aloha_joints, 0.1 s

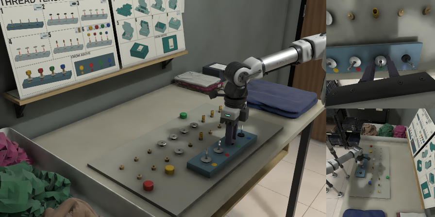R joints 69 98 -102 137 -94 76 -131, 566 -12 57, 1 0 -100, 33 -95 0, 31. Torso joints 648. Base. Camera -42 793 597, 70 -59 -40, -64 -77 0
[1.206, 1.706, -1.784, 2.397, -1.643, 1.322, -2.287, 0.28, 0.648, 0.000, 0.000, 0.000]

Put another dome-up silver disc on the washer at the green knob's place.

[1.203, 1.703, -1.793, 2.396, -1.653, 1.318, -2.285, 0.37, 0.648, 0.000, 0.000, 0.000]
